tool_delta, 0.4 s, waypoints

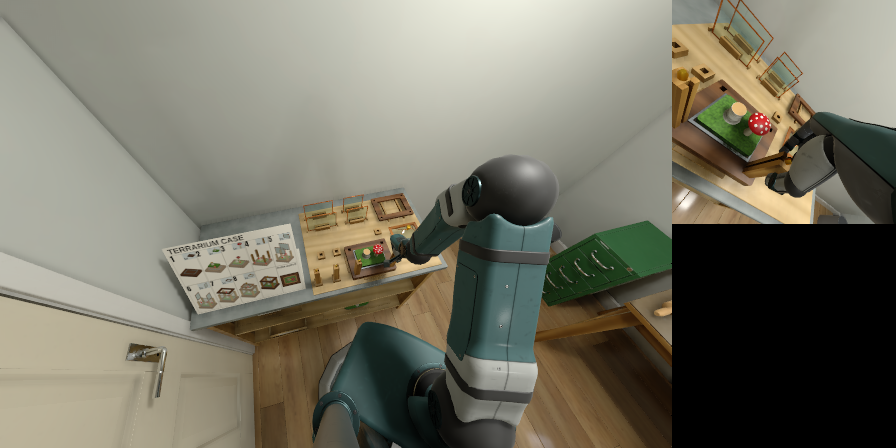R 231 784 386, 13 99 -7, -11 8 99, 18, tips 15 24 124, 15 70 126, 6 43 74. Base. Head 28 56. Camera 1756, 0 83 56, 100 0 0

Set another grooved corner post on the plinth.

R501495453501497494508t500494500i500506500m500500500 B500500500 E499500
